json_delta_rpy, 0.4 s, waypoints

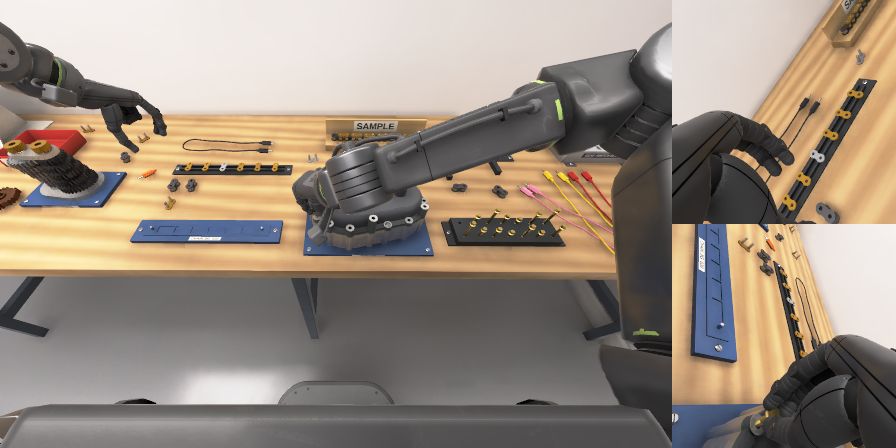R 442 43 980, 22 -7 -97, 65 76 9, 2, tips 12 32 104, 20 46 105, 5 47 105, -9 36 47, -18 35 42. L 543 362 1071, 0 -1 -100, -92 39 0, 46, tips 13 -10 104, 20 -69 105, 5 -68 105, -8 -34 55, -18 -32 50. Base. Head 0 53. Camera 128 2 1350, 60 0 -80, 0 -100 0

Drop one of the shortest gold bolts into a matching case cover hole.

{"right": {"position": {"x": 0.0, "y": -4.0, "z": 8.0}, "grip": 0.14, "thumb": {"thumb_x": -0.1, "thumb_y": -4.2, "thumb_z": 0.0}, "index": {"index_x": 0.0, "index_y": 5.1, "index_z": -0.1}, "middle": {"middle_x": 0.0, "middle_y": 4.8, "middle_z": -0.1}, "ring": {"ring_x": 0.0, "ring_y": -1.0, "ring_z": 1.0}, "little": {"little_x": 0.0, "little_y": -1.0, "little_z": 1.0}}, "left": {"position": {"x": 0.1, "y": -0.2, "z": -0.2}, "rotation": {"roll": 0.1, "pitch": 0.0, "yaw": 0.0}, "thumb": {"thumb_x": -0.4, "thumb_y": 0.2, "thumb_z": 0.0}, "index": {"index_x": 0.0, "index_y": -0.2, "index_z": 0.0}, "middle": {"middle_x": 0.0, "middle_y": -0.4, "middle_z": 0.1}, "ring": {"ring_x": 0.0, "ring_y": 0.1, "ring_z": 0.0}, "little": {"little_x": 0.4, "little_y": 0.0, "little_z": -0.9}}}
